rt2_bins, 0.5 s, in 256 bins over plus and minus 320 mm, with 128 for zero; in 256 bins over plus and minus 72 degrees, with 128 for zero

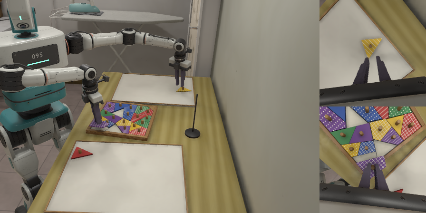R 374 142 75, 2 12 -99, 98 -19 0, 12. L 365 751 73, -2 14 -99, 99 14 0, 24. Base. Camera 1366 -478 832, -59 63 -51, 71 70 4

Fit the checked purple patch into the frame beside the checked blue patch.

0 120 133 126 128 128 127 255 125 143 125 134 129 117 208 128 128 128
